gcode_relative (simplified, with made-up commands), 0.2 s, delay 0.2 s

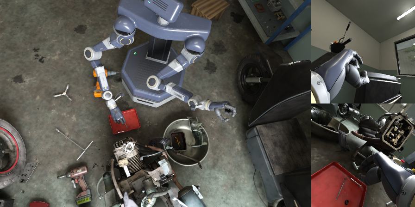R 467 -125 143, 19 29 -94, 69 64 34, 12, tips 16 34 123, 24 61 125, 6 61 124, -10 40 65, -21 39 59. L 453 483 677, 66 75 4, 41 -31 -86, 12, tips 18 -28 106, 17 -66 108, 6 -43 74, -10 -40 66, -22 -39 60. Base. Camera 881 62 1641, -38 1 -92, -24 97 11

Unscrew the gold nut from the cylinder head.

T1 G91 G1 X18.7 Y10.7 Z34.2 A4.8 B-4.2 C0.3 S16.1
T1 M100 (thumb) -0.7 -8.1 2.7
T1 M100 (index) 0.8 3.8 1.8
T1 M100 (middle) 0.0 4.0 2.0
T1 M100 (ring) 0.1 -0.8 1.3
T1 M100 (little) 0.1 0.0 1.4
T2 G91 G1 X0.0 Y0.0 Z0.0 A0.0 B0.0 C0.0 S12.8
